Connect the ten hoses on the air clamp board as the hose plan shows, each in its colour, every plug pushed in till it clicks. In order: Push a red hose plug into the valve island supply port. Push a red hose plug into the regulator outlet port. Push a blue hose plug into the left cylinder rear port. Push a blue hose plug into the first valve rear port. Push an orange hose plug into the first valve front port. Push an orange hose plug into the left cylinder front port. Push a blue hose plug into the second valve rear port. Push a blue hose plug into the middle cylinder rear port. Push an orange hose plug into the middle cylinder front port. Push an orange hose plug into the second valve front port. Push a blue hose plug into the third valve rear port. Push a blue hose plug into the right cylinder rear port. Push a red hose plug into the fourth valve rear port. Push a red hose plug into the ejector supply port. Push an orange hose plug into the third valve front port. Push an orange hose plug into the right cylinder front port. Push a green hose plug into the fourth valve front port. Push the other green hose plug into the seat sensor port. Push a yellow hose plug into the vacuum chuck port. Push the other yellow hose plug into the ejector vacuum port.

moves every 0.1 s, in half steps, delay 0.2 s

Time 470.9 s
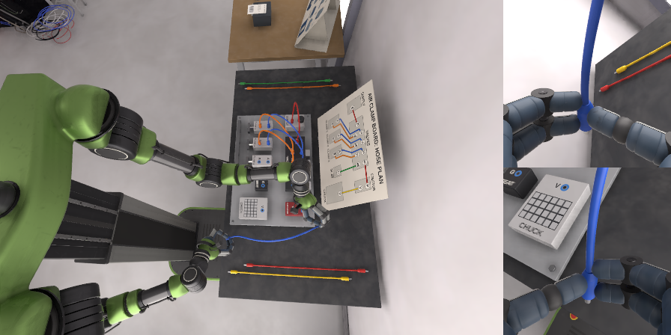C569 R445772272559568543550510414004t500491628i512512631m488513632e339723208 L535747282554528421445583492004t500509627i512488631m488488632e427728331

R516454492505476471500 L412468516456460542500
R512454494505474474500 L406474514459464544500
R509458494505474476500 L404482510463466545500
R506464495505476481500 L412488506468472541500
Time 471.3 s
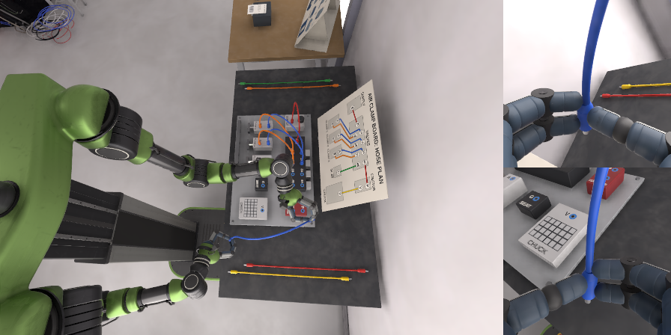C569 R449764271564555553563501422004t500491628i512512631m488513632e339724215 L522740285568521430434561455004t500509627i512488631m488488632e411734332

R504472495504480485500 L425492503475478536500
R501482496 L449494501485488523500t500491494i500510494m500511493
R500490497502494494500 Lt500493496i500508495m500510494
hold
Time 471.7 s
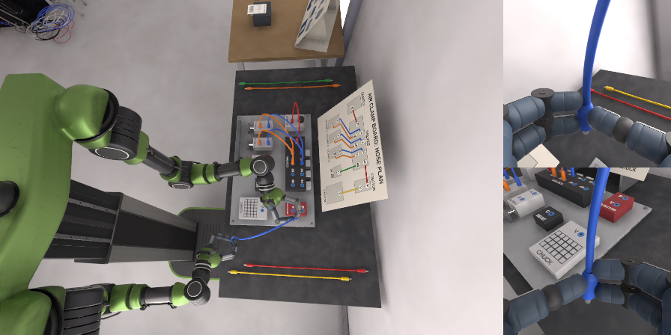C569 R449759271563548562571497430004t500491628i512512631m488513632e341725220 L510738286572526436432540439004t500509627i512488631m488488632e397736332

hold
hold
hold
B500504500
